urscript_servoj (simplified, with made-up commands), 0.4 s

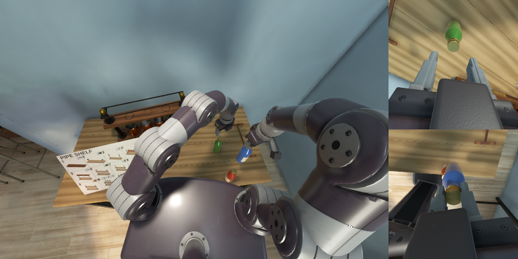R joints 9 -18 35 123 7 34 -40, 315 -214 401, 11 5 -99, 44 -90 0, 27. L joints -37 51 19 64 0 46 -106, 466 -113 251, 1 0 -100, -60 80 0, 52. Torso joints 875. Base. Camera 12 5 957, 54 5 -84, 9 -100 0
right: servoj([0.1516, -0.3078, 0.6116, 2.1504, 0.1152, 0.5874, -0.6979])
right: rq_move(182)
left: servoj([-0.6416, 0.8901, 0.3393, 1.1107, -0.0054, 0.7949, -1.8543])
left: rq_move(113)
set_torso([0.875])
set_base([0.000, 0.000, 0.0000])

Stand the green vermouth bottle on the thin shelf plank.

right: servoj([0.1606, -0.3026, 0.6111, 2.1439, 0.1185, 0.5911, -0.7081])
right: rq_move(215)
left: servoj([-0.6422, 0.9004, 0.3333, 1.1001, -0.0056, 0.8019, -1.8535])
set_base([0.000, 0.000, 0.0003])
